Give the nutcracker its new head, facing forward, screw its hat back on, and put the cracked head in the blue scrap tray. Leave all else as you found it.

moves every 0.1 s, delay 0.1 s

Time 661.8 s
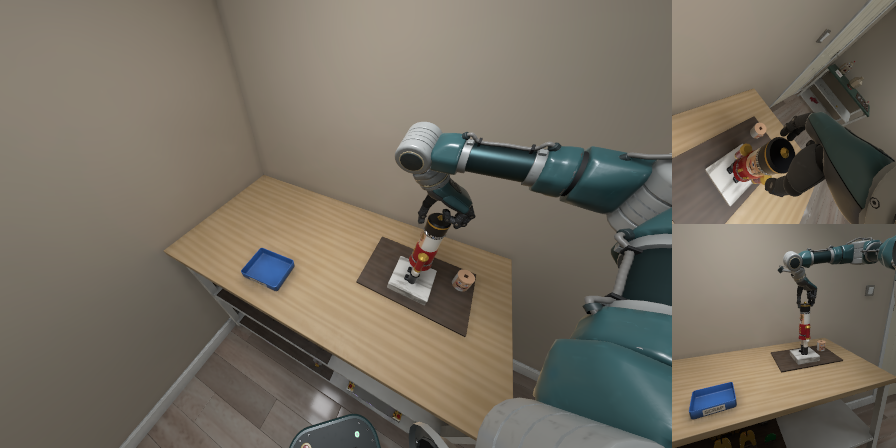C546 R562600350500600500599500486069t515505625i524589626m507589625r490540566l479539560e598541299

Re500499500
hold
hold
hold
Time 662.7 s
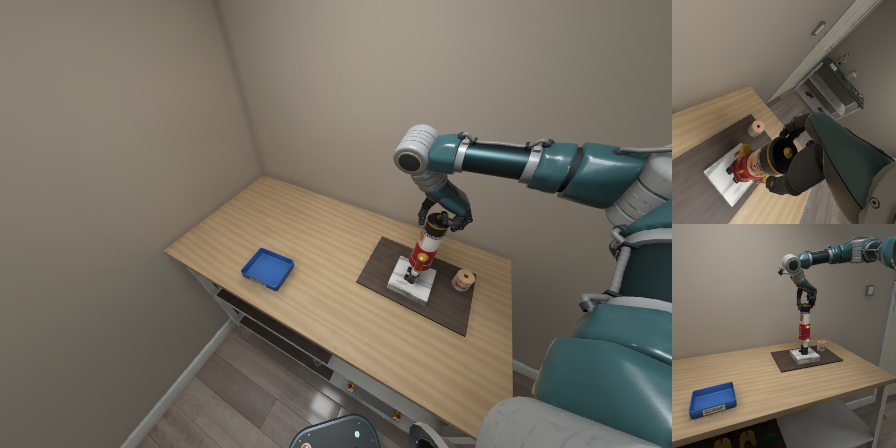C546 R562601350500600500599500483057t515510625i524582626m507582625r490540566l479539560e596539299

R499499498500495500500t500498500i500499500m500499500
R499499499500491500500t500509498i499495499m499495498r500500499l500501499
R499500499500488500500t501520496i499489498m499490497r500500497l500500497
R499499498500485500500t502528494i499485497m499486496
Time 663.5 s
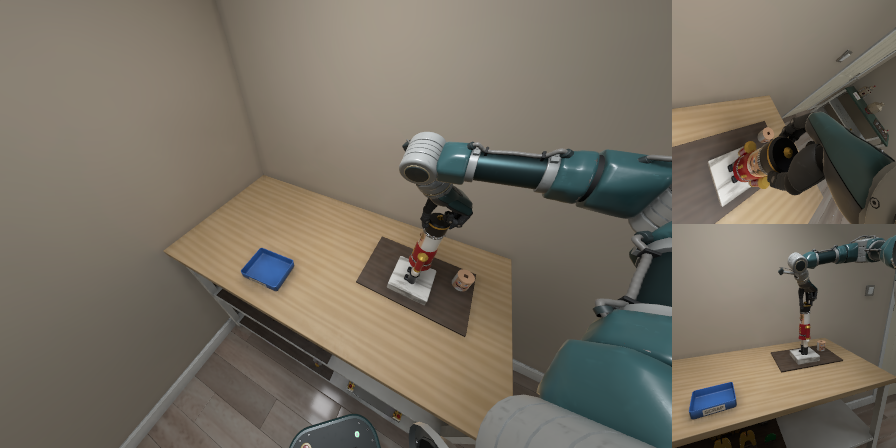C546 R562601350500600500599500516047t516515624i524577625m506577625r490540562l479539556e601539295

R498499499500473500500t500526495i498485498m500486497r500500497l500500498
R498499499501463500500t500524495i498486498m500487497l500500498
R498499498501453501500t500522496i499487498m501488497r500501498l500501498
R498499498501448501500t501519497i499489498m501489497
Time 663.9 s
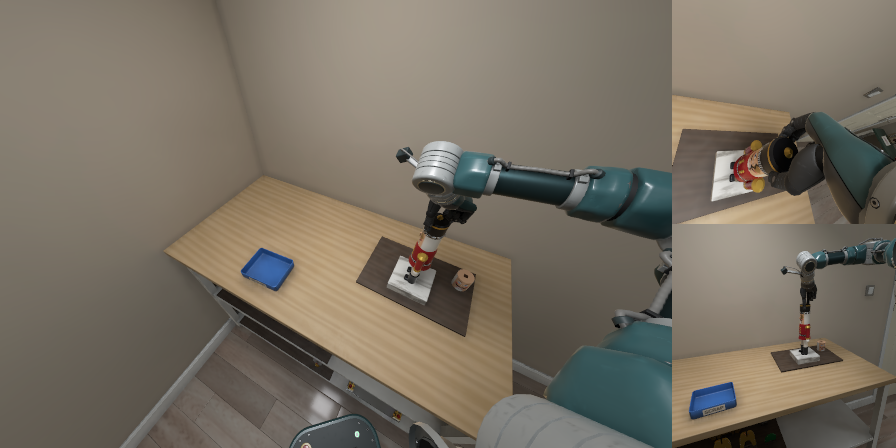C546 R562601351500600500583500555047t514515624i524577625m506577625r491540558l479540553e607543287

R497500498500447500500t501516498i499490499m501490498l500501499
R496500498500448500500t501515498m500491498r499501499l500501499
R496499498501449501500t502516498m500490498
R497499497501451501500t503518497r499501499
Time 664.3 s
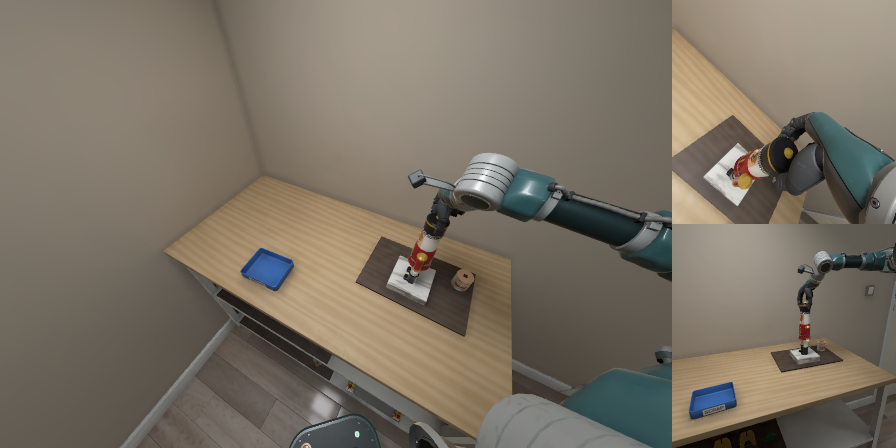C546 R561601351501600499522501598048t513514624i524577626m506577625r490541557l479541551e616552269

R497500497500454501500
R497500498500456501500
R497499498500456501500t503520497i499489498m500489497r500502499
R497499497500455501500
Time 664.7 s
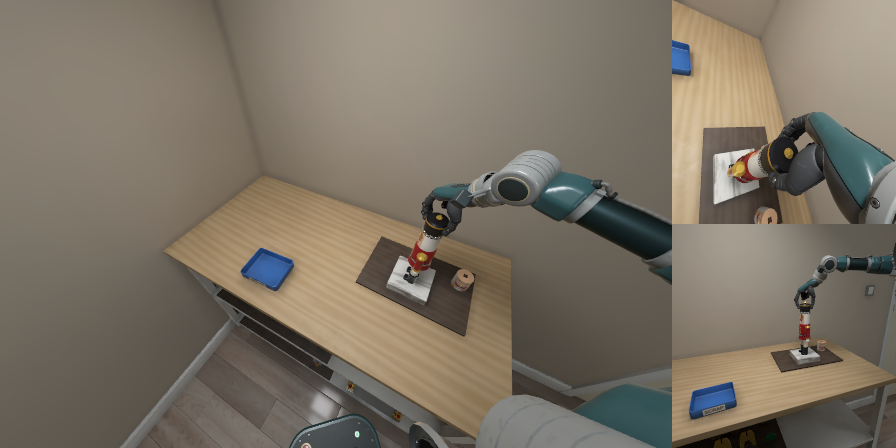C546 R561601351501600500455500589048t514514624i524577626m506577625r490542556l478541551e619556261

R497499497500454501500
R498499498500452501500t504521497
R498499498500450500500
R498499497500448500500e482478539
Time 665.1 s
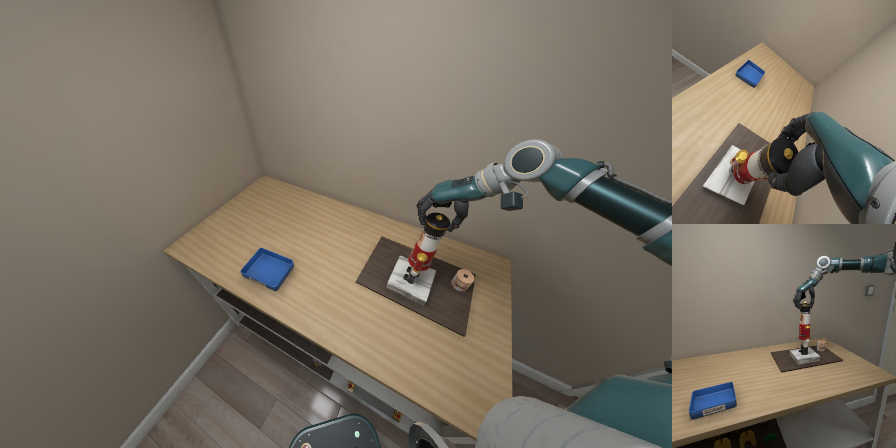C546 R561601351500600500405500532048t514513624i524576625m506576625r490543556l478541551e615552272

R499499497500447500500
R500498497500447500500t503524496i498490498
R499499497500447500500i498489498e472486542
R500499497500447500500
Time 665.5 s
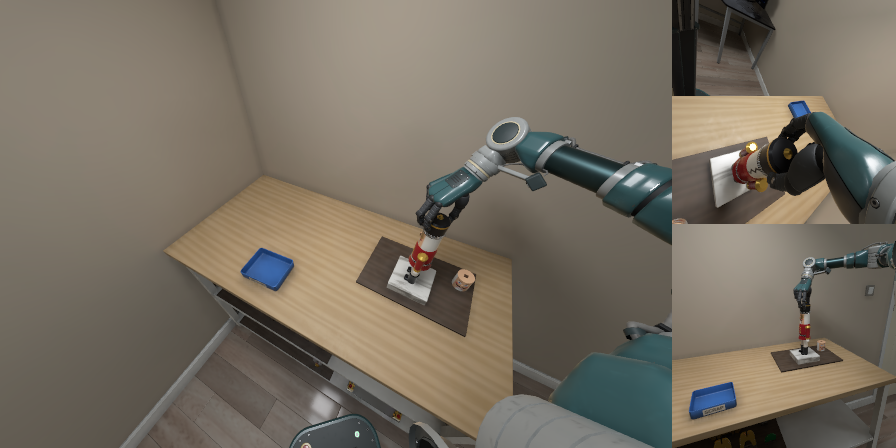C546 R561601350500600501406500466048t516513624i524576625m506576625r490543556l478541551e609545285

R500498497500447500500t501524496
R500499498500447499500e472492530
R500499498500447499500e473489526
R500499498500448499500
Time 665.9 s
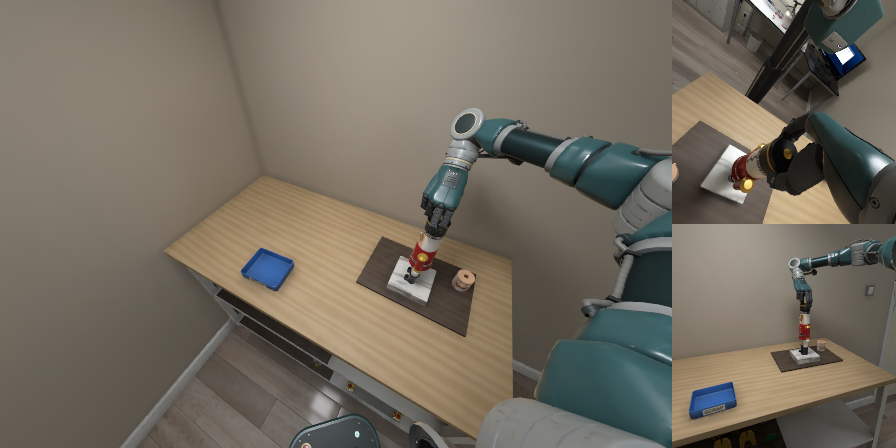C546 R561601350499600501457500410048t516513624i523576625m506576625r490543556l478541551e597541298

R500499499500457499500e484493513
R500499499500468499500
R500498499500482499500t499524496
hold
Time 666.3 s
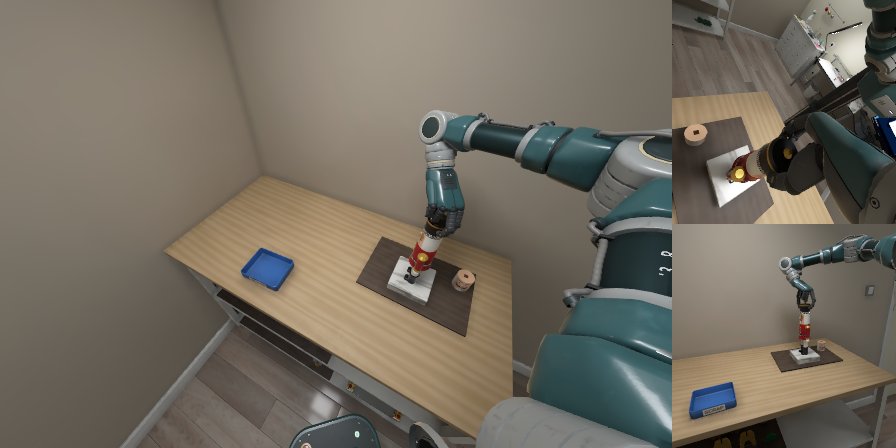C546 R562601350499600500519500402048t517513625i523577625m506576625r490543556l478541551e591538304

hold
Rt499522496
Rt500518497i499491498m500491498
Rt500507499i500496499m500497499
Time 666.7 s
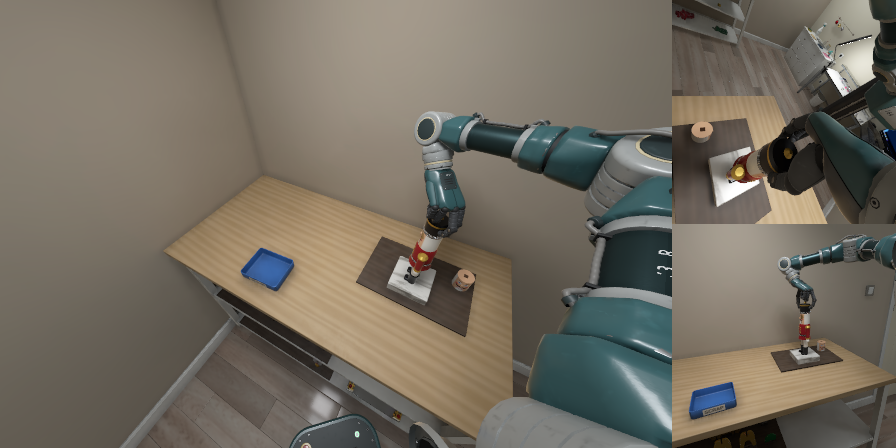C546 R562601350499600500524500403048t515514624i523577625m506576625r490543556l478541551e591538304

R499499498500501499500t501500500i500501500m500501500
R499499498500502499500t500499500i500501500m500501500
R499499499500505500500t500498500i500502500m500501500
R499499499500513500500t500498500i500502500m500502500
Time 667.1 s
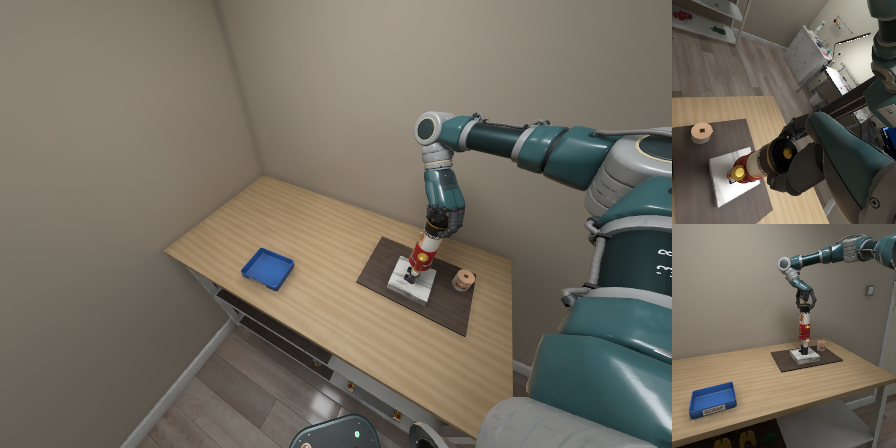C546 R562601350500600500522500402052t515512624i524579625m506578625r490543556l478541551e591538304

R499499498500524500500t500496500i499505500m500506500r500499501l500500501
R500500498500537500500t500495500i500507500m500509500r500498504l500499503e509503493
R500500498500546500500t500497500m500506500l501497504
R499499499500551500500r500499506l501498505
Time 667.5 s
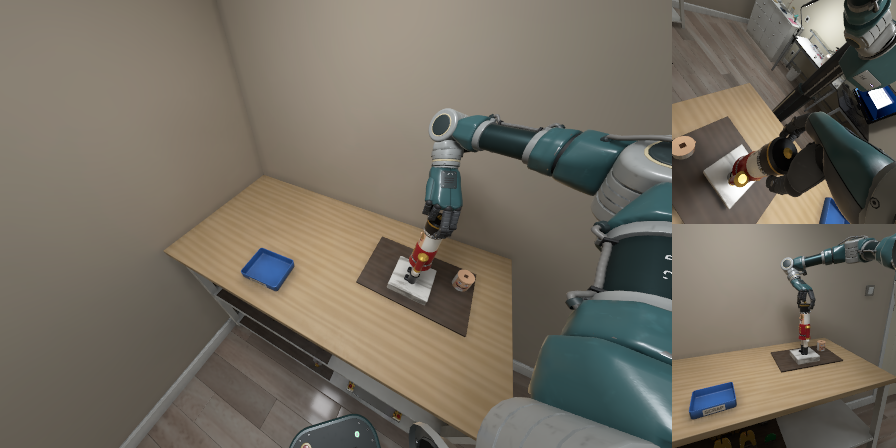C546 R562601350500600500480500402063t515507624i524585625m506585625r490542558l478541553e593539302

R499499498500553500500l500499503e525508474
R499499498500553500500r500500502l500500502
R498499498500553500500r500500502l500500502
R498499498501553500500r500500502
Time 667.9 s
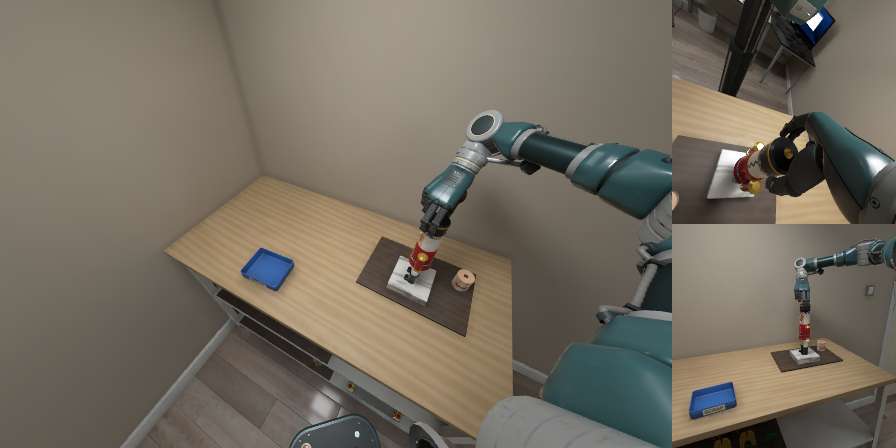C546 R562601350501600499412500453065t515507624i524586625m506586625r490541563l478539557e606543289

R498499498501553500500r500500502l501500502
R498499498501553501500r500500502
R498499499501552501500
R498500499500550500500r500499501l500500501
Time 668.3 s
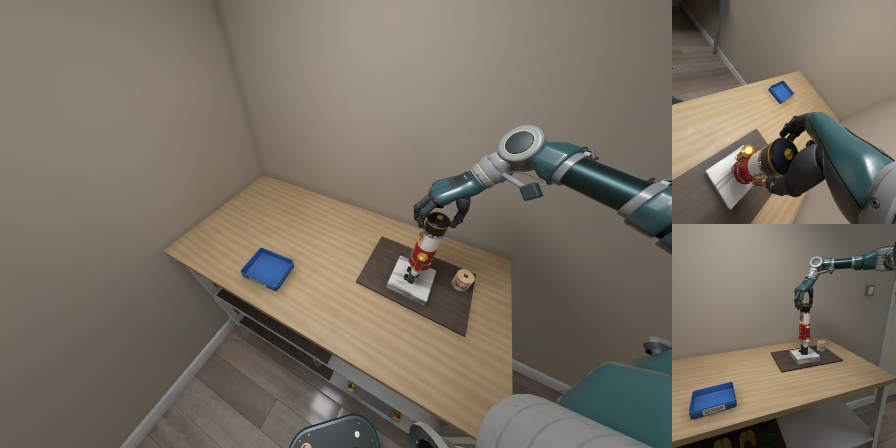C546 R561601350500600500402500519065t515507624i524586625m506586625r490541565l479539559e614549275

R498499499500548500500
R498499499501546500500
R499499499501545500500
R499499499500544500500
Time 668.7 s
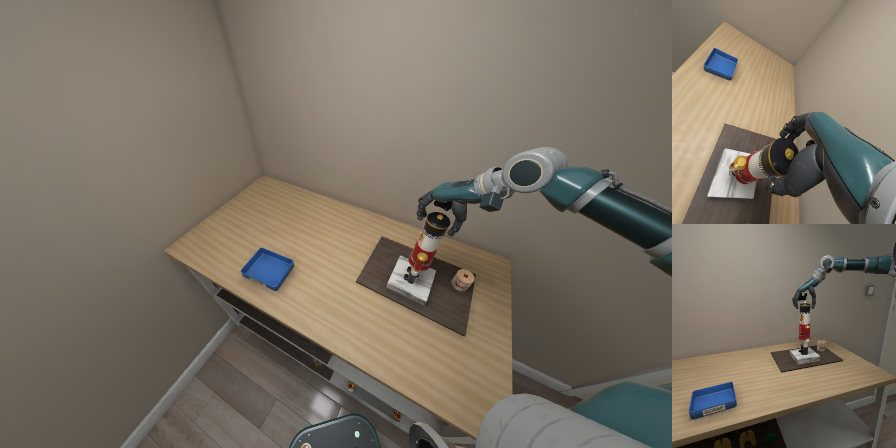C546 R561601351500600500438500578065t515507624i524586625m506586625r490540566l479539560e619556263

R499499499500544500500
R499499499500544499500
R499500499500547499500
R499500499500549500500
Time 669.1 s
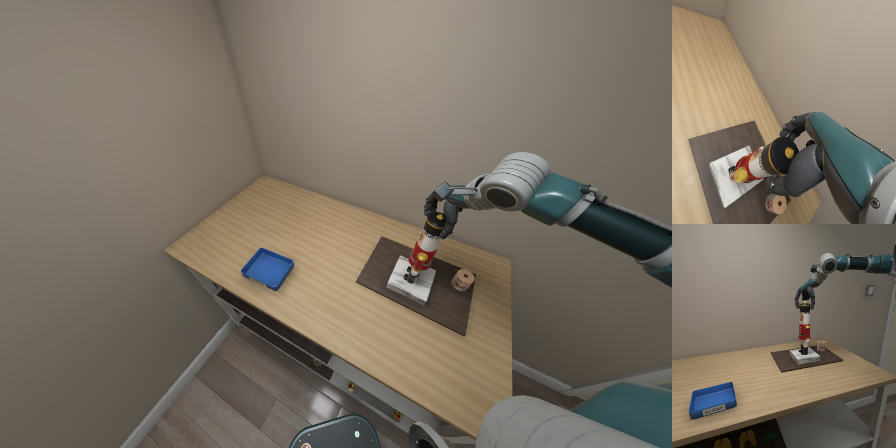C546 R562601351500600500498500600065t515507624i524586625m506586625r490540566l479539560e619556263

R499500499499551500500e485479538
R500500498499553499500
R501498499499554498500e476475546
R500500498498553499500e472477544
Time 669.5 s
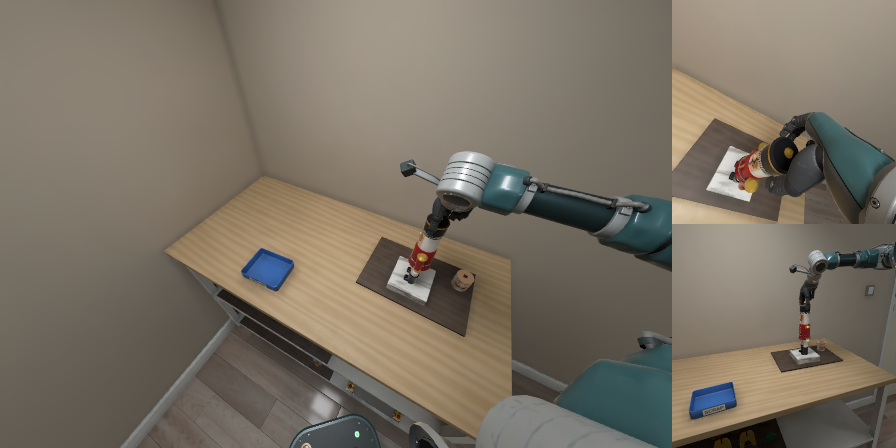C546 R562602351499600501567500574065t515507624i524587625m506586625r490540566l479539560e613548278

R500499498499553499500e471478539
R500499497499553499500
R499498497498546499500
R499499497498535500500
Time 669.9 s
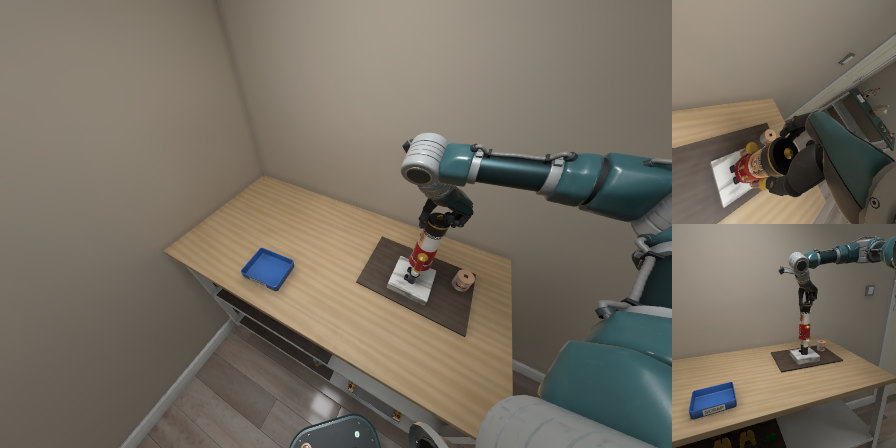C546 R562601351500600501600500507065t515507624i524587625m506586625r490540566l479539560e601540294

R499499498499520500500
R499499498499508500500
hold
hold
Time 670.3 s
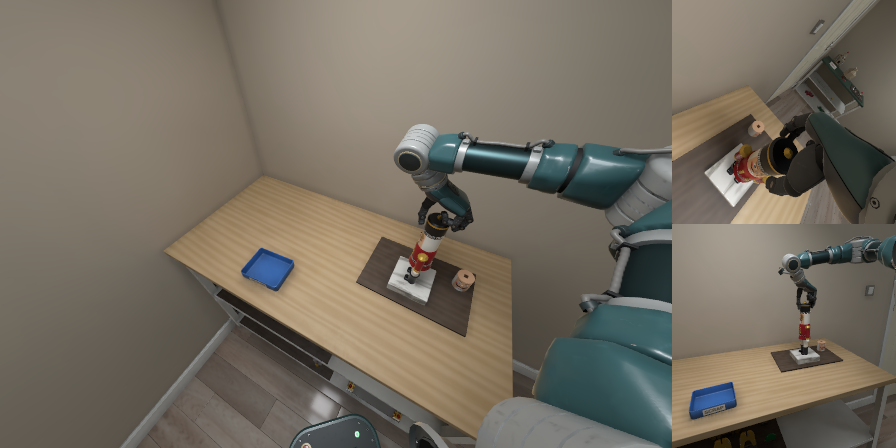C546 R562601350500600500598500481065t515507624i524587625m506586625r490540566l479539560e597540299

R499500498t500501500i500498500m500499500
R500500498500498500500t500507500i500493500m500493500
R500500498500497500500t500506500e501497498
R499499499500494500500t500508500i499496500m500496499r500500499l500500499
R499499499500486500500t501517498i499493499m500493498r500500497l501500498
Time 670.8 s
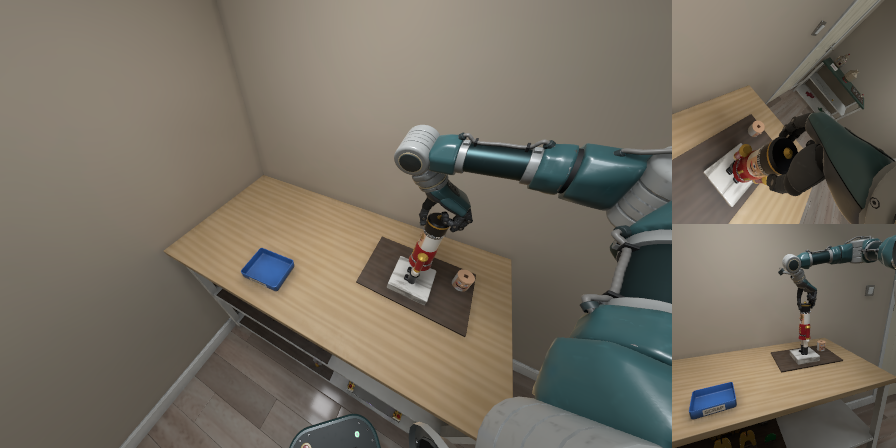C546 R562601350499600500599500484054t515512624i524580625m506580625r490540566l479539560e597539299

R500499498501476500500t502527495i499488498m500489497l501500497
R500499498501463500500t501527494i499488498m500489497r500500497
R500499498501452500500t501529493i499485498m500486497r500500497l501500497e525509470
R499499499501447500500r500500497
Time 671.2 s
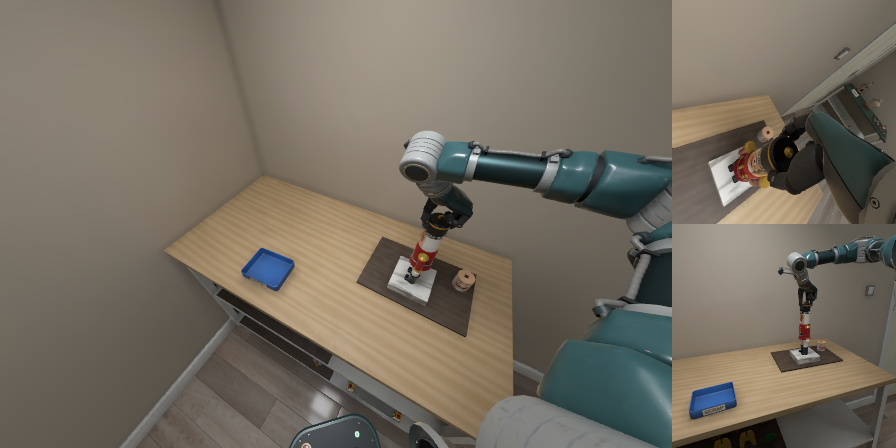C546 R562601350499600500598501518048t516516624i524579625m506578624r490540563l479539557e602540294

R499499499501447500500i499485498r500500497l501501498
R498499499501447500500r500500497l500500498
R498500499501447500500t500526494i499486498m500488497l500500498
R498499499501447500500t500524495i499487498m500489498r500501498l500501498
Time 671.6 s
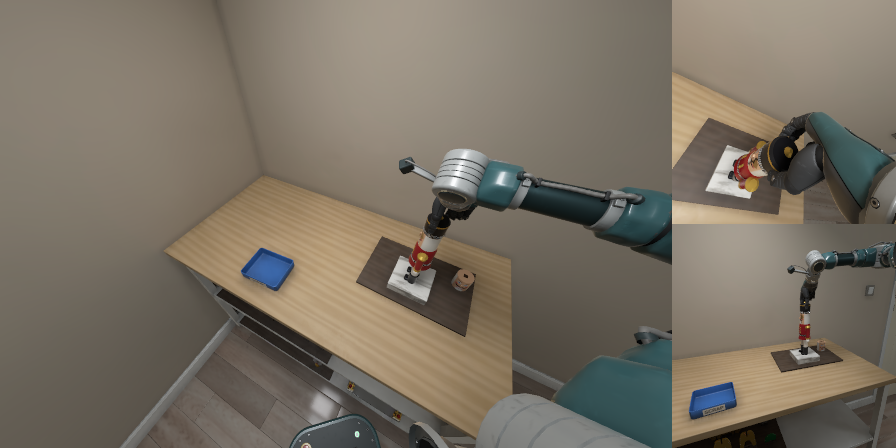C546 R562601351500600499558501582047t516516624i524578625m506578625r490540559l479539554e613548278

R498499499501448501500t500521496i499489499m500490498
R498499499501451501500t500520496r500501499l500501499
R498499498501454501500t501519497i499490499m500490498r499501499l500501499
R497499498501456501500m500491498
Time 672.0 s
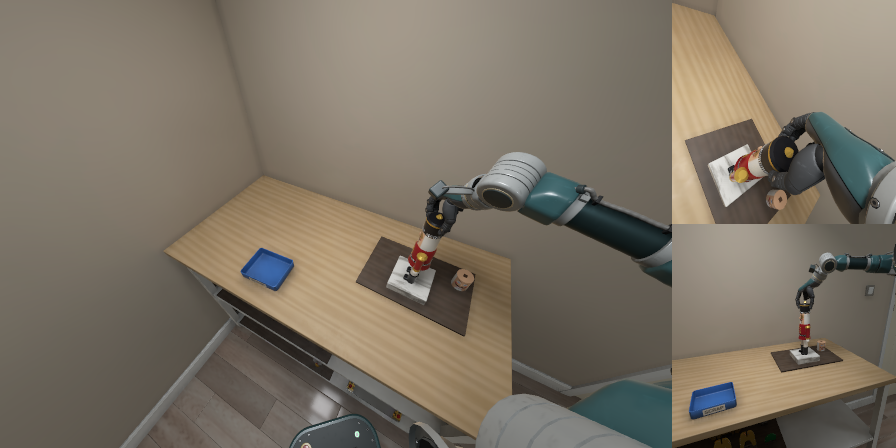C546 R562601351500600499486501599048t515516624i524578625m506578625r490541558l479540552e618556263

R498499499501456501500r500501499l500501499
R498499498501455500500r500501499
R498499498501454500500t502521496m501490498
R498499498500452500500
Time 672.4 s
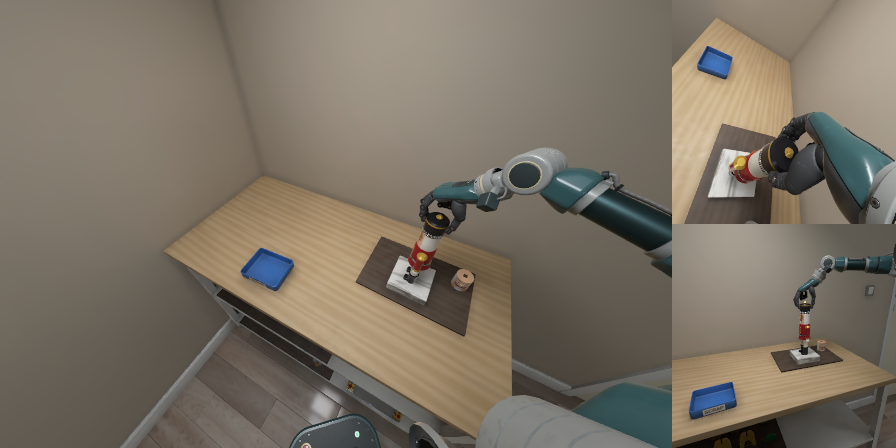C546 R561601351500600500429500570048t514515624i524578625m506578625r490542556l478541551e618555263

R498499498500449500500
R498499498501448501500
R498499498500447501500e478476542
R498499497500446500500
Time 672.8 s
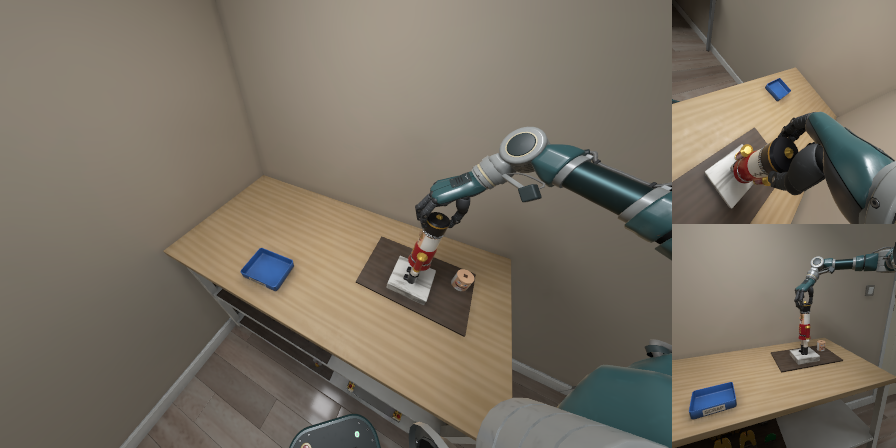C546 R561601351500600500400500505048t515515624i524577625m506578625r490542556l478542551e613550276

R499498498501446499500t503524496m500491498r500501499
R499499497500447500500e470488540
R499499497500447499500
R499499497500447499500t500523496
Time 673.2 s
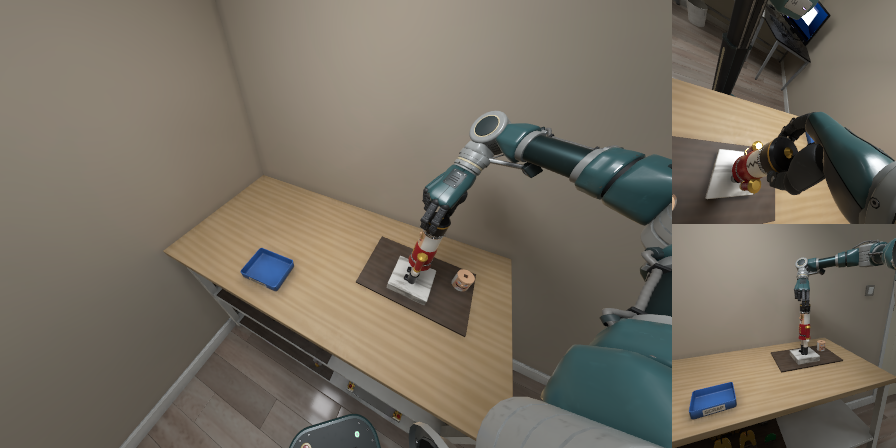C546 R561601350499600501426500433048t517515624i524577625m506577625r490543556l478542551e603542293

R500499497500446499500e475494525
R500499497500447499500
R500499497500457498500
R500499498500468498500t499521496i498490498e490495508
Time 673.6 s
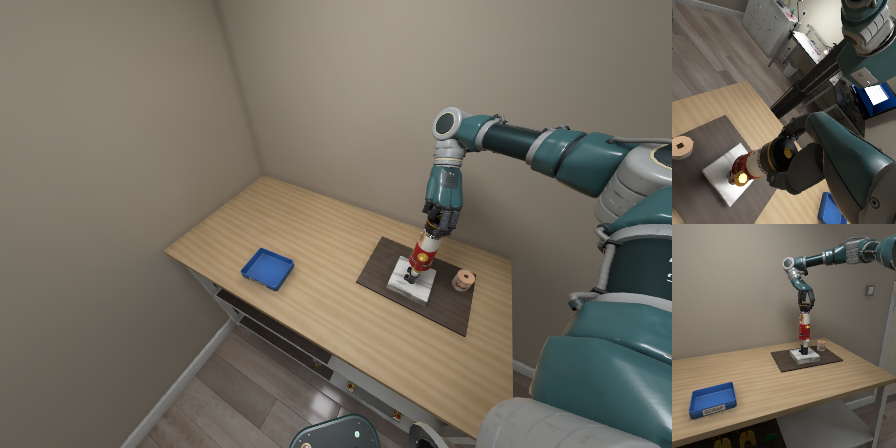C546 R562601350499600501494501400048t517515625i524578625m506577625r490543556l478542551e593539302

R500499498500482499500
R500499498500493499500
Rt500522496
Rt500523496
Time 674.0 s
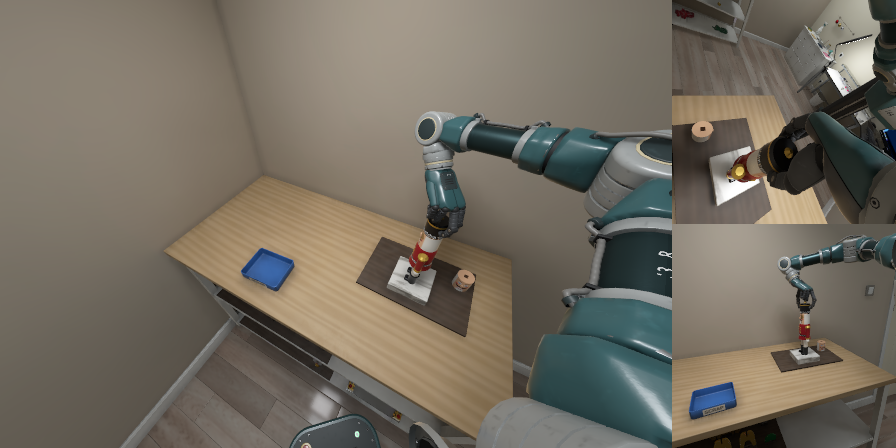C546 R562601350499600500525500403048t516515624i524577625m506577625r490543556l478542551e591538304

Rt500519497i499492499m500492498
Rt500507499i500497499m500497499
R499499497500501500500t500499500i500501500m500501500
R499499498500503500500t500499500i500501500m500501500
R499499498500505500500t500499500i500502500m500502500
R499499498500513499500t500499500i500503500m500503500
